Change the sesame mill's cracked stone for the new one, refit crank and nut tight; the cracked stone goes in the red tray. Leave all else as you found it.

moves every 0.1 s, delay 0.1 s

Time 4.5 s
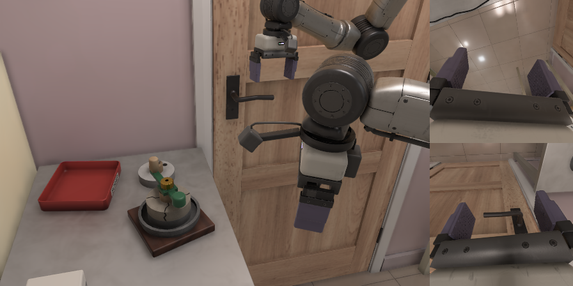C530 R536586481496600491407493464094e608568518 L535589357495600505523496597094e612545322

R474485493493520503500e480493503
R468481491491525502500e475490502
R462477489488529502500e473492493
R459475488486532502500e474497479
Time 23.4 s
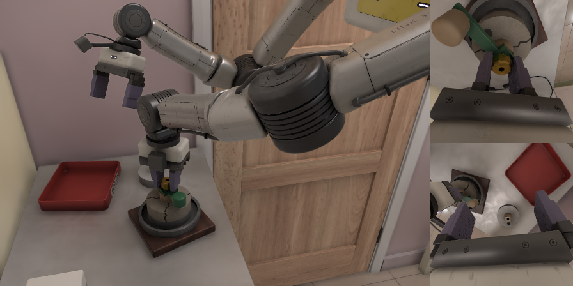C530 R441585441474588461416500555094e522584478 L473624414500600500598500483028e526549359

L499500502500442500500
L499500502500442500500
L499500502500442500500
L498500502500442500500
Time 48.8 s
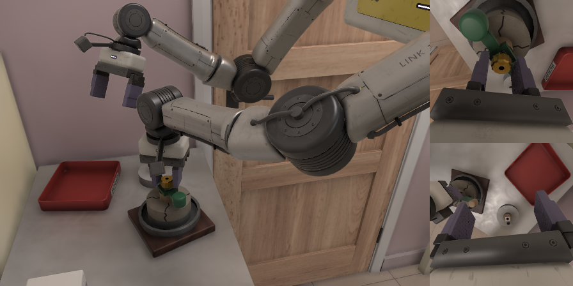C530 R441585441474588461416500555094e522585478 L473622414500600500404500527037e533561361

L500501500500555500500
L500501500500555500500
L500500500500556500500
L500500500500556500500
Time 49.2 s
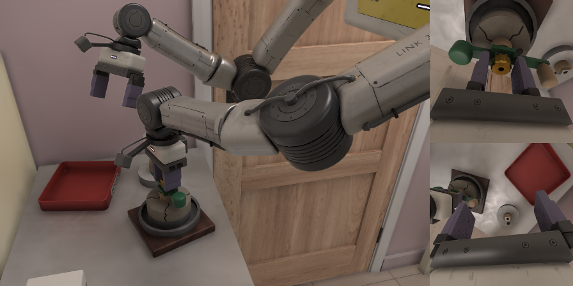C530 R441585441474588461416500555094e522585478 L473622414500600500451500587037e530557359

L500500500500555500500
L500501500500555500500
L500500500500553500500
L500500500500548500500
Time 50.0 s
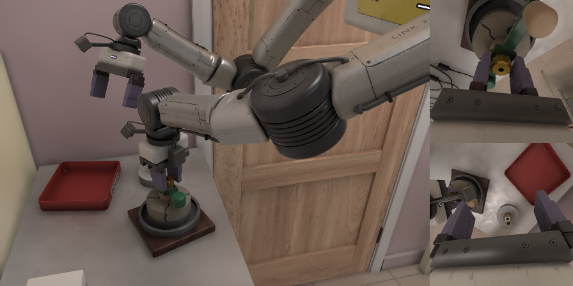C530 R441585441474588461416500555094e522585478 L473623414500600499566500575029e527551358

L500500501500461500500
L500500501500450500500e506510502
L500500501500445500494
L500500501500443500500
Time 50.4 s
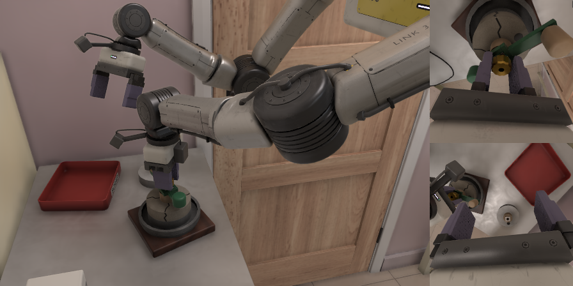C530 R441585441474588461416500555094e522585478 L473623414500600500516500599029e528553359

L500500501500443500500
L500500501500443500500
L500500501500444500500
L500499501500443500500
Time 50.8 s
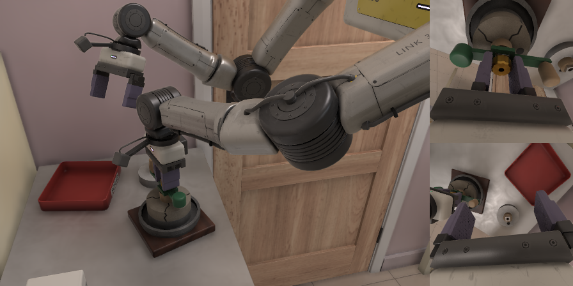C530 R441585441474588461416500555094e522585478 L473623414501600500441500580029e530557360

L500499501500443500500
L500498501500443500500
L500498501500446500500
L500497501500451500500
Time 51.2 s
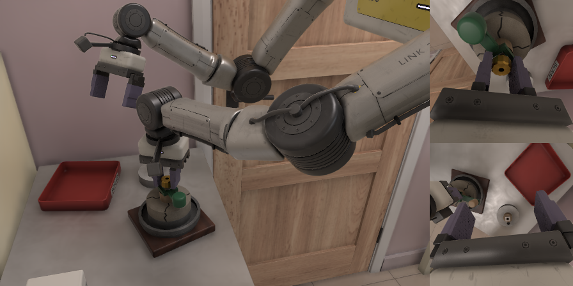C530 R441585441474588461416500555094e522585478 L473623414500600500401500513029e533560361

L500497501500462500500
L500497501500480500500
hold
hold
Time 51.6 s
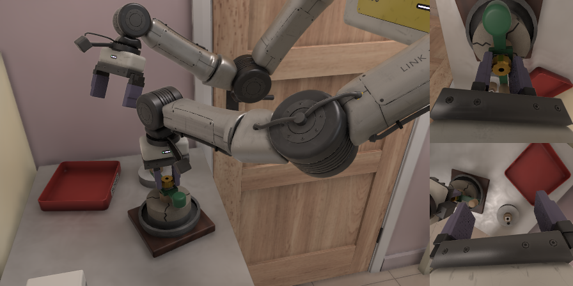C530 R441585441474588461416500555094e521585478 L473623414500600500405500470029e534563362

L500500500500500500500
hold
hold
hold
L500500500500500500510
L500500500500500500508
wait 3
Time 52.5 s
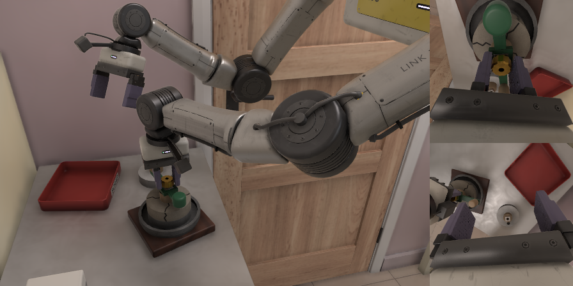C530 R441585441474588461416500555094e522585478 L473623414500600500405500470034e535563362

hold
L500500500500501500500
L500499500500513500500
L500498500500529500500
L500498500500543500500
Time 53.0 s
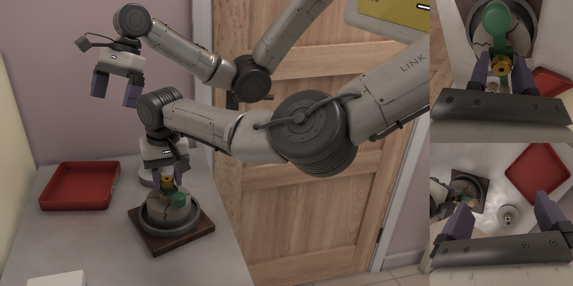C530 R441585441474588461416500555094e522585478 L473622414500600500403500476037e534562362

L500499500500550500500
L500500500500554500500
L500501500500555500500
L500501500500555500500
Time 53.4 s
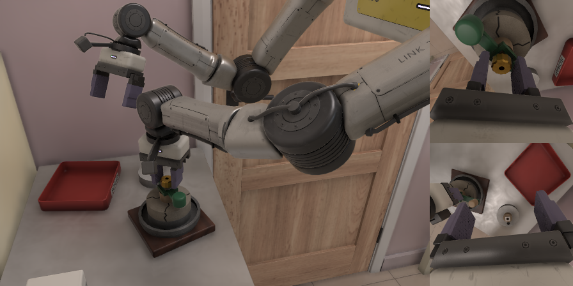C530 R441585441474588461416500555094e522585478 L473622414500600500409500542037e532559360

L500500500500556500500
L500500500500556500500
L500500500500556500500
L500501500500555500500
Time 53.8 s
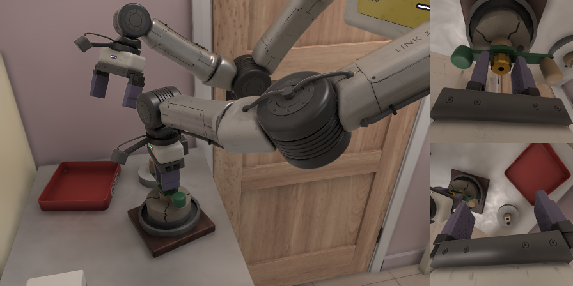C530 R441585441474588461416500555094e522585478 L473622414500600500466500594037e529555359

L500500500500555499500
L499500500500552499500
L499500500500546500487
L500500500500533500500
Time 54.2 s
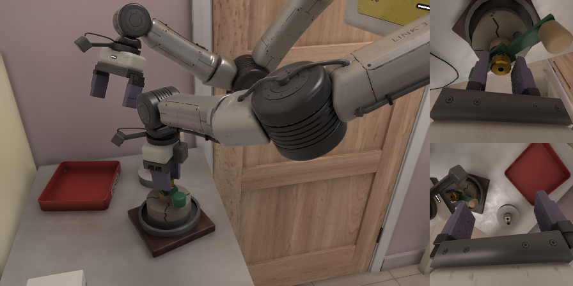C530 R441585441474588461416500555094e522585478 L473622414501600499541500591037e527551359

L501500500500517500500
L500500500500494500500
L500500500500473500500
L500500500500457500500
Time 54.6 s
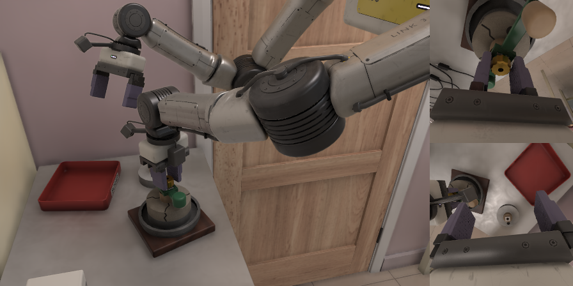C530 R441585441474588461416500555094e522585478 L473622414500600499563500577029e527550359

L500500500500448500500e506510500
L500500500500444500494
L500500500500444500500
L500500500500444500500
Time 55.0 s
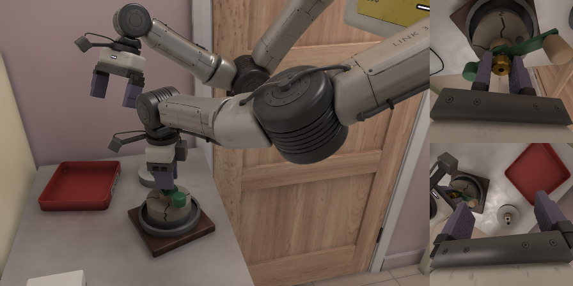C530 R441585441474588461416500555094e521585478 L473622414501600500500500600029e528554359

L500500501500444501500
L501500501500444501500
L500499501500444500500
L500499501500443500500
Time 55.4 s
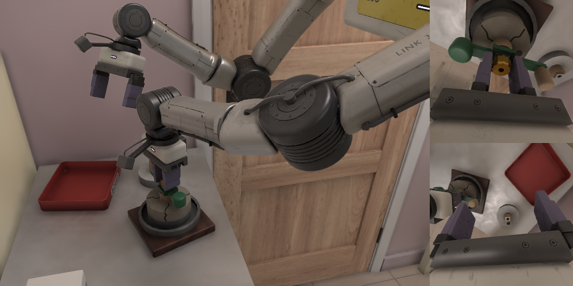C530 R441585441474588461416500555094e521585478 L473622414500600500428500570028e530557359

L500498501500444500500
L500498501500447500500
L500498501500453500500
L500499501500468500500
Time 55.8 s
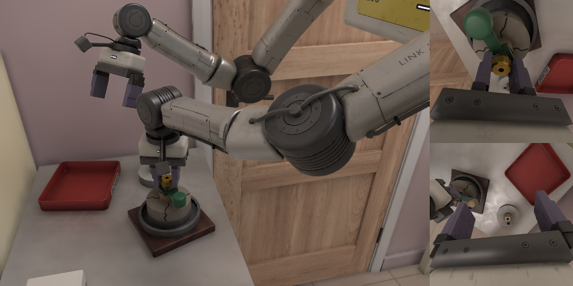C530 R441585441474588461416500555094e521585478 L473622414500600500400500499028e533560361

L500500499500486500500
hold
hold
L500493500
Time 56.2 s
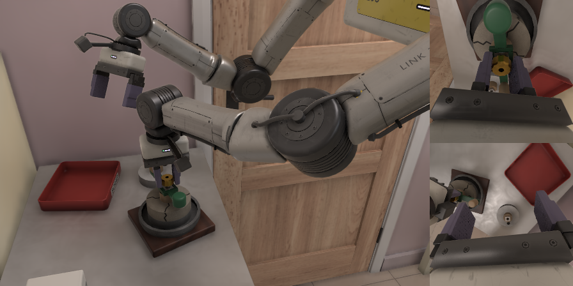C530 R441585441474588461416500555094e521585478 L473622414500600500405500470028e534562361

L500486499
L501478491500503500500
L503476480500508500500
L506484466500513500500e505501464
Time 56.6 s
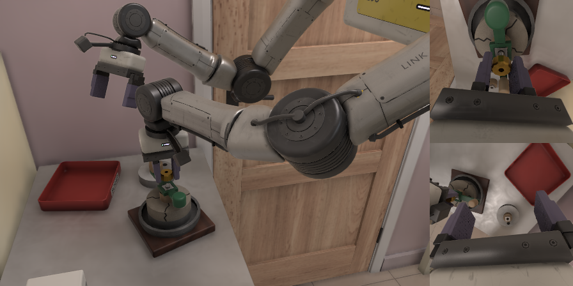C530 R441585441474588461416500555094e521585478 L473617413500600500404500472028e533561358

L507496455500517500500
L509503450500519500500
L509505450500520500500
L508512452500519500500
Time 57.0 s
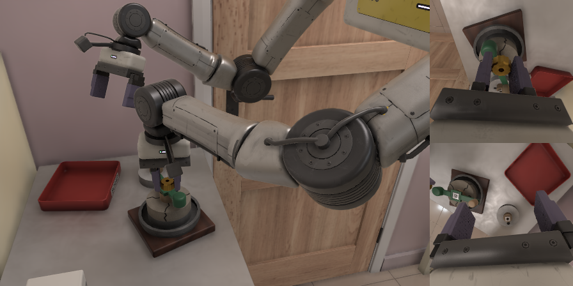C530 R441585441474588461416500555094e522585478 L476613396500600500400500494028e537561341

L507524456500518499500
L506538468499513499500
L503549482499507500500
L502555493
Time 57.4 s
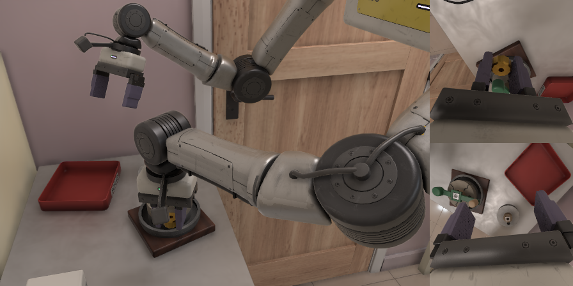C530 R441585441474588461416500555094e522585478 L479622379500600500402500518028e542562329

L500554498500501501500
L500548500
L500540501
L500528501
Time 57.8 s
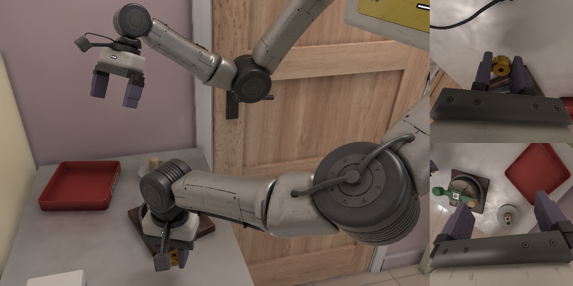C530 R441585441474588461416500555094e522585478 L480644377500600500402500521028e544568337

L500517500
L500508500
L500503500
hold
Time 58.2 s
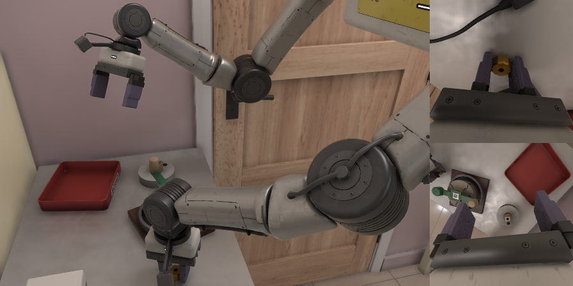C530 R441585441474588461416500555094e522585478 L480653377500600500402500521028e545570342

hold
L500500500500500500513
hold
hold
hold
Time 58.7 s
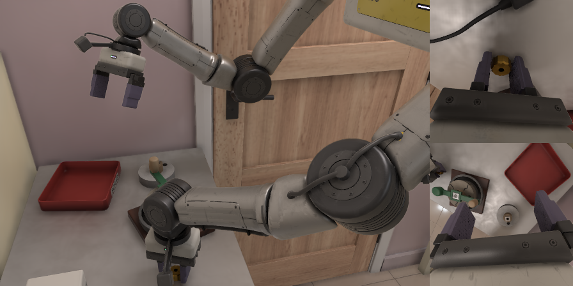C530 R441585441474588461416500555094e522585478 L480653377500600500402500521035e545570342

hold
hold
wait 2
L499493500
L499486500500501500512
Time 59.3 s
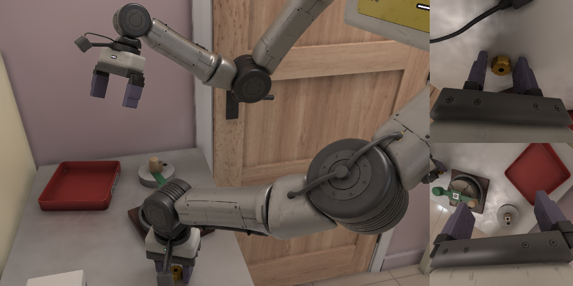C530 R441585441474588461416500555094e522585478 L480653377500600500402500521041e545570342

L499475500501504500500
L500469500502508501500
L500467500502514502500
L500469500503518502500
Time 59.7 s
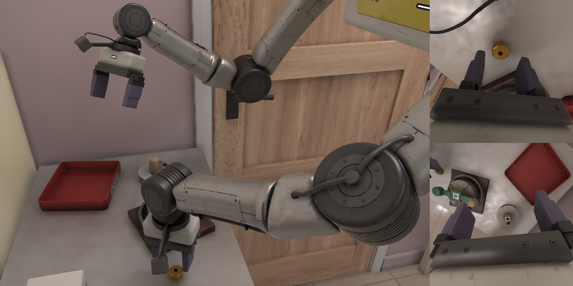C530 R441585441474588461416500555094e522585478 L480642377499600502404498529052e545568336

L500471501503519502500
L500471501503519503500
L500473502503519503500
L499475503503520503500
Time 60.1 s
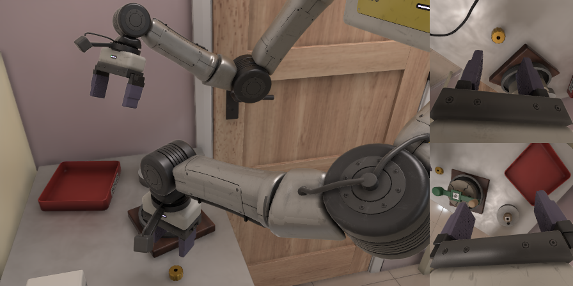C530 R441585441474588461416500555094e522585478 L480630377496600506416493553053e544564327

L498478505503521504500
L498481507502521504500
L498484510502522505500
L498486513502522505500
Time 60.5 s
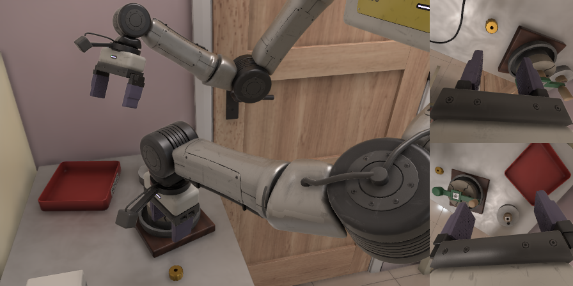C530 R441585441474588461416500555094e522585478 L479621380493599511436487575053e543559323

L497488513502523506500
L497489514502523506500
L497492516502524507500
L497493518502525507500
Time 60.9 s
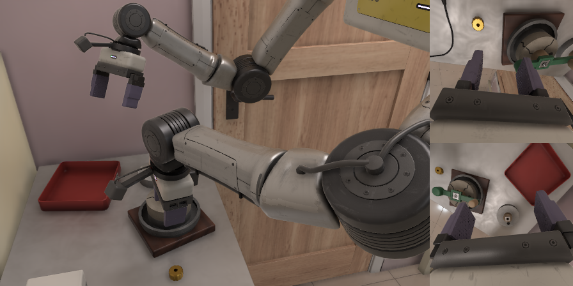C530 R441585441474588461416500555094e522585478 L478616385489598517465480592053e542557322

L496495519502525508500
L496496520501525509500
L496498520501526509500
L496498522501526510500
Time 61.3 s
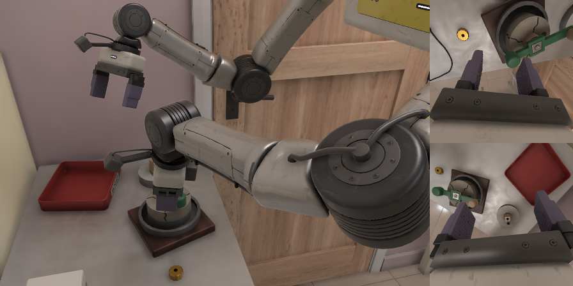C530 R441585441474588461416500555094e522585478 L476614393485596524503477597053e539555324

L495499523501526511500
L496500523500526511500
L496499523500526511500
L496499522499526512500
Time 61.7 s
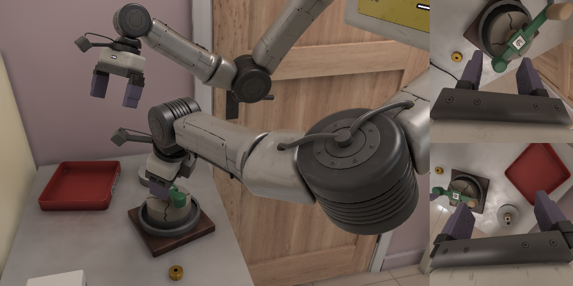C530 R441585441474588461416500555094e522585478 L474614403481593531542480588053e536554328

L496500522499526513500
L496500523499525513500
L496499521499522512500
L496499517499519510500
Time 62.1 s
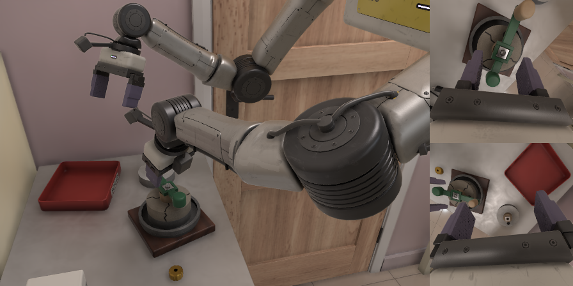C530 R441585441474588461416500555094e522585478 L472614412477590537573491567053e534553332

L497499512499514508500
L499500508500509505500
hold
hold
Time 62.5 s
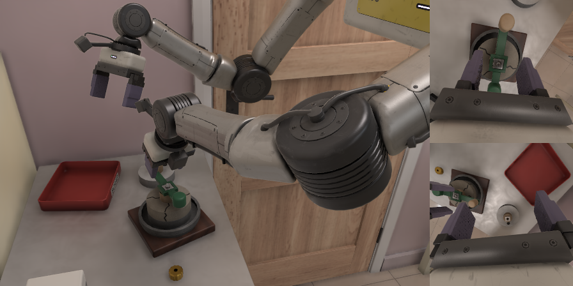C530 R441585441474588461416500555094e522585478 L471613417475588541585500553053e532552336

L500500500500500500500
hold
L500501500500500500494
L500505499
L500511500
L500519500500499500500
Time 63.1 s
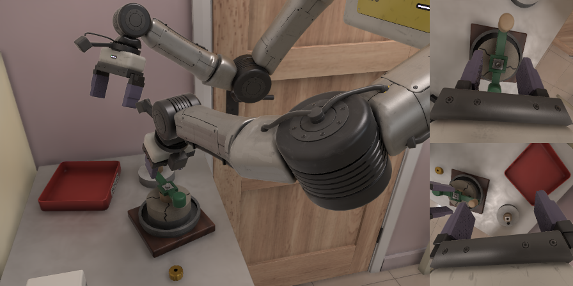C530 R441585441474588461416500555094e522585478 L471614417475588541585500553053e532553336

L500523500
L500522499
L500515500
L500508500
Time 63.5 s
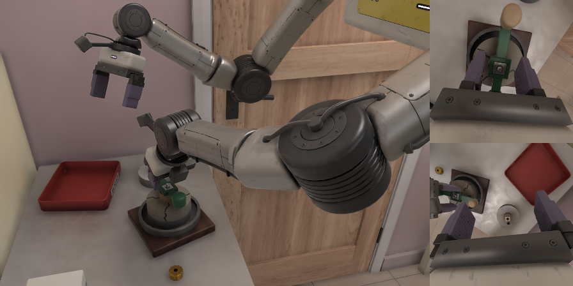C530 R441585441474588461416500555094e522585478 L471622416475588541584500554047e534557339

hold
hold
L500500500500500500480
hold
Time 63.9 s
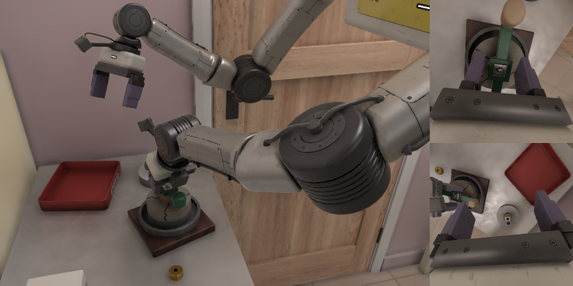C530 R441585441474588461416500555094e522585478 L471624417474588541584500554047e534558340

hold
hold
hold
hold
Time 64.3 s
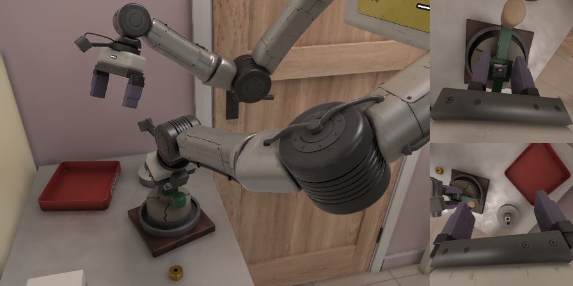C530 R441585441474588461416500555094e522585478 L471624417474588541584500554034e534558340

L500500500500500500493
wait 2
L500494500
L500487500
L501475498500499500500
R500500499500500500464 L505468494499497500500e495484482
R503503497 L516472482499493500500
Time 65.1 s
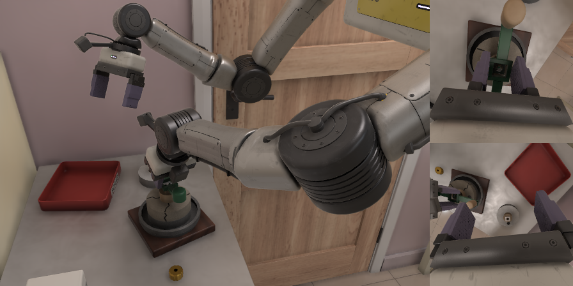C530 R441585441474588461416500555094e522585478 L472620416474588540584500554034e534556337

R507507493 L527484469499489500500
R515514487499499500500 L535494462500486499500
R520520481 L536496462500485499500
R524525476499498501500 L535496462500485500500
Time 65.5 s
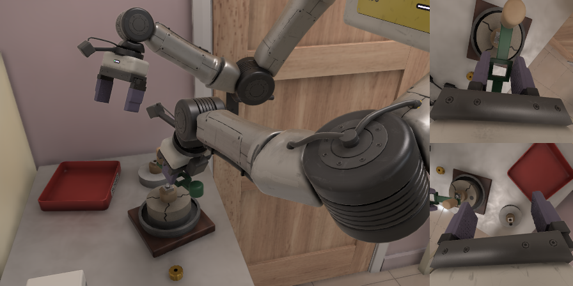C530 R444588438474588460416500554080e525587477 L481611406469588535576501565034e539553322

R528528472 L534497462500486500500
R530530471499498501500 L531498466501487500500
R529530471e531511492 L525498472501489500500e526502475
R529529471499498500500 L517498481500493501500
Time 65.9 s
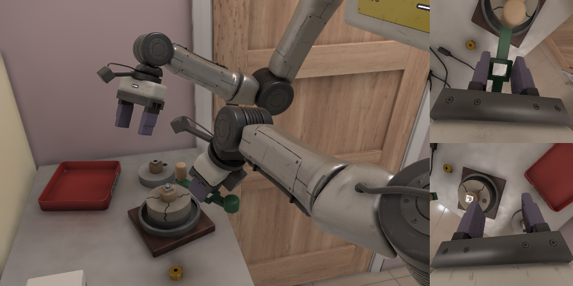C530 R455599428475587459415500552058e537592472 L495610391462588529561500579034e553556307

R528528471499498500500 L510498489500496501500
R526527474499498501500 L505500495500498500500
R522523478
R516516485499499500500
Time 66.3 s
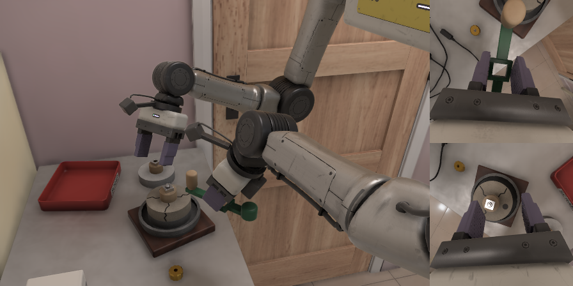C530 R467611416475587457413500550058e549596469 L501609385460588526554500584034e558556302

R510510490
R504505496
hold
hold
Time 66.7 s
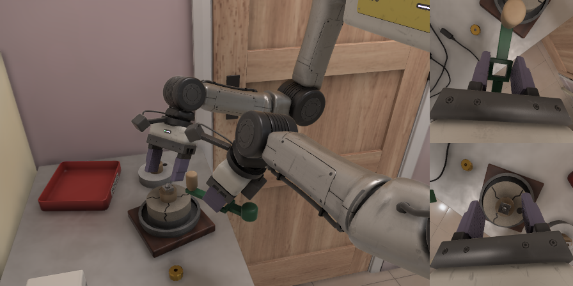C530 R472616411475586456413500549058e554597467 L501610385460588526554500584034e558556302

hold
R500504500500500500494
R500509500
R500516500
R499521500e502501504
